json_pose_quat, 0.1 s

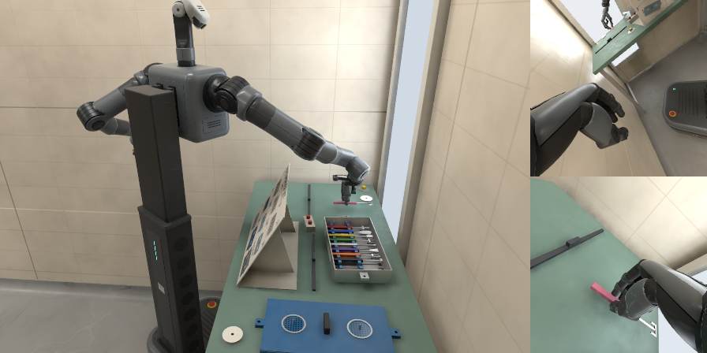R 557 -379 46, 0 1 -100, 73 68 0, 7, tips 17 34 124, 24 57 124, 6 57 125, -13 41 58. L 113 377 65, 0 0 -100, -71 71 0, 19, tips 17 -29 123, 25 -65 124, 6 -64 124, -13 -40 67. Base. Camera -716 -1175 810, 64 65 -40, 71 -70 -1
{"right": {"position": [0.557, -0.379, 0.046], "rotation": [0.002, -0.400, -0.916, -0.002], "gripper": 0.007, "thumb": [0.017, 0.034, 0.124], "index": [0.024, 0.057, 0.124], "middle": [0.006, 0.057, 0.125], "ring": [-0.013, 0.041, 0.058]}, "left": {"position": [0.113, 0.377, 0.065], "rotation": [0.003, -0.382, 0.924, 0.001], "gripper": 0.019, "thumb": [0.017, -0.029, 0.123], "index": [0.025, -0.065, 0.124], "middle": [0.006, -0.064, 0.124], "ring": [-0.013, -0.040, 0.067]}, "base": [0.000, 0.000, 0.000]}

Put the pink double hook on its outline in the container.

{"right": {"gripper": 0.000, "thumb": [0.019, 0.052, 0.118], "index": [0.023, 0.049, 0.121], "middle": [0.006, 0.049, 0.121]}, "left": {"ring": [-0.013, -0.040, 0.066]}}
